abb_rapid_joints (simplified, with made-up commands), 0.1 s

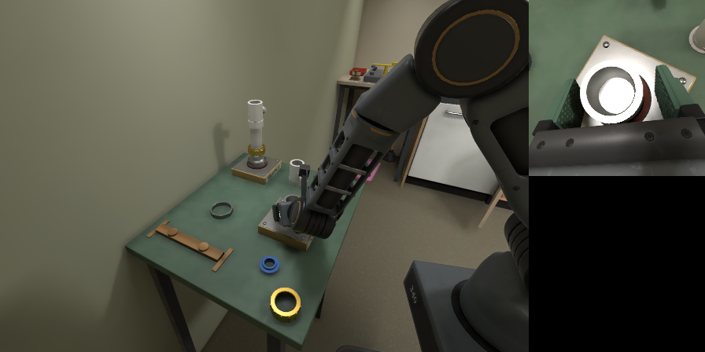R joints 14 33 128 71 -46 158, 446 -224 59, 28 -76 -58, -94 -34 0, 83. Torso joints 520. Camera 404 302 513, 18 -81 -55, -98 -21 -1
MoveAbsJ [13.6,33.2,128.1,70.5,-45.8,157.9], v10, fine, tool0;
g_MoveTo 82.8;
Set_torso [519.7];

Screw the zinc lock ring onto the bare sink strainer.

MoveAbsJ [14.0,28.6,129.2,72.5,-44.2,153.4], v200, fine, tool0;
